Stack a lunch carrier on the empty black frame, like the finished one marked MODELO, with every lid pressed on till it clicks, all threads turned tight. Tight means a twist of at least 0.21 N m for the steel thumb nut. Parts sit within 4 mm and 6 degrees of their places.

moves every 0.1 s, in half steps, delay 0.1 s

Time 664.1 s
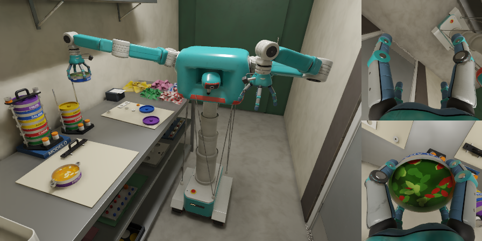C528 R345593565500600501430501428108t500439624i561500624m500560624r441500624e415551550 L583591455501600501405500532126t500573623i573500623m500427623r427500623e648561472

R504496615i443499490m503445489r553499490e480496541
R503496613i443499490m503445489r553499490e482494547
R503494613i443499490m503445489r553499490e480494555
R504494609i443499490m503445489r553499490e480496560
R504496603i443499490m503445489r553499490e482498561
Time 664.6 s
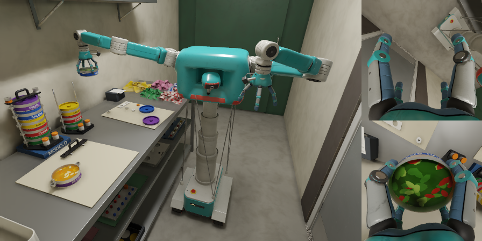C528 R346593596500600501430501428108t500439624i561500624m500560624r441500624e409549564 L583591455501600501405500532126t500573623i573500623m500427623r427500623e648561472

R504496593i443499489m503445489r553499490
R503494568i443499489m503445489r553499490
R502494543i443499490m504445489r553499490
R502496520i443499490m504445489r553499490
Ri443499489m504445489r553499490
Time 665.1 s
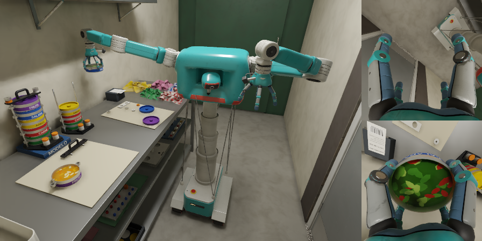C528 R347593615500600501430501428108t500439624i561500624m500560624r441500624e407550575 L583591455501600501405500532126t500573623i573500623m500427623r427500623e648561472

Ri443499489m504445489r553499490
Ri443499489m504445489r553499490
Ri443499489m504445489r553499490
Ri443499489m504445489r553499490
Ri443499489m504445489r553499490
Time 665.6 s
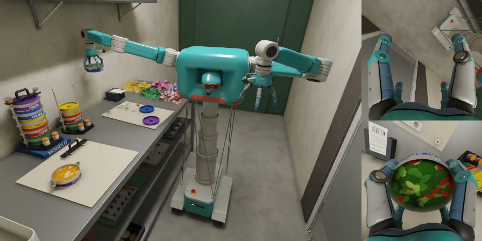C528 R347593615500600501430501428108t500438624i561500624m500560624r441500624e407550575 L583591455501600501405500532126t500573623i573500623m500427623r427500623e648561472

Ri443499489m504445489r553499490
Ri443499489m504445489r553499490
R502496501500498500500i443499489m504445489r553499490
Ri442499489m504445489r553499490
Ri442499489m504445489r553499490
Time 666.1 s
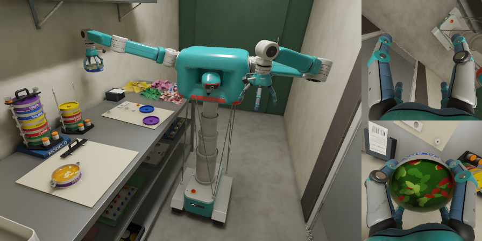C528 R347593615500600501431501428108t500438624i561500624m500560624r441500624e407550575 L583591455501600501405500532126t500573623i573500623m500427623r427500623e648561472

Ri442499489m504445489r553498490 B502500500
Ri442499489m504445489r552498490 B510500500
Ri442498489m504445489r552498490 B520500500
Rt501536498i442498489m504445489r552498490 B530500501
Rt501536498i442498489m504445489r552498490 B540500500
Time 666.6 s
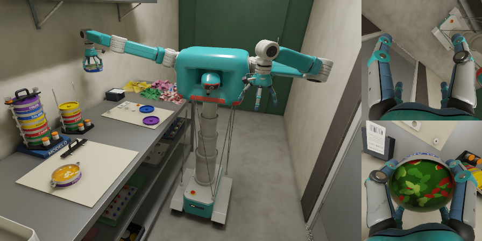C528 R345593609500600501431501428108t500438624i561500624m500560624r441500624e404550566 L581591449501600500405500532126t500573623i573500623m500427623r427500623e646561465

Rt501536498i442498489m504445490r552498491 B549500500
Ri442498489m504445490r552498491 B555500500
Ri442498489m504445490r552498491 B561500501
Ri442498489m505445490r552498491 B565500501
Ri442498489m505445490r552498491 B567500501
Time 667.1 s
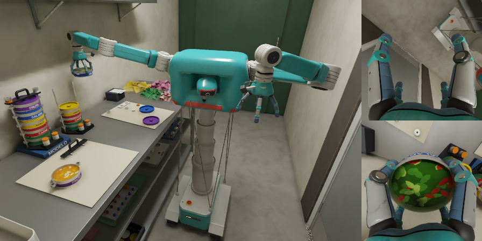C528 R335593580500600501431501427108t500439624i561500624m500560624r441500624e394550537 L572591421501600500405500532126t500573623i573500623m500427623r427500623e636561436

Ri442498489m505445490r552498491 B567500501
Ri442498489m505445490r552498491 B564500501
Ri442498489m505445490r552498491 B561500501
Ri441498489m505445490r552498491 B556500501
Ri442498489m505445490r552498491 B549500501
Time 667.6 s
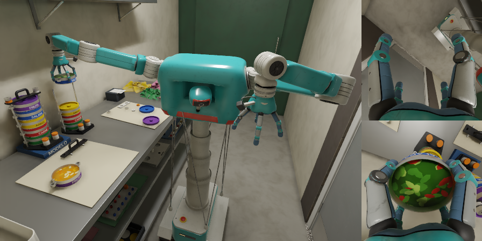C528 R323593543500600501432501427108t500439624i561500624m500560624r440500624e383550504 L560591386501600501405500531126t500573623i573500623m500427623r427500623e626561404

Ri442498489m505445489r552498491 B540500501
Rt501536498i442498489m505445489r552498491 B531500500
Ri442498489m505445490r552498491 B521500500
Ri442498489m505445490r552498491 B510500499
Ri442498489m505445490r552498491
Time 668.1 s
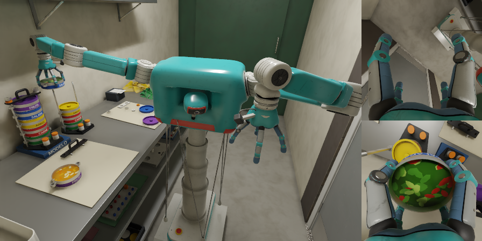C528 R318593529500600501432501427108t500439624i561500624m500560624r440500624e379550490 L556592372501600501405500531126t500573623i573500623m500427623r427500623e621561391

Rt501536498i442498489m505445489r552498491
Ri442498489m505445490r551498491
Rt501536498i442498489m505445489r551498491
Rt501536498i442498489m505445490r551498491
Ri442498489m505445490r551498492
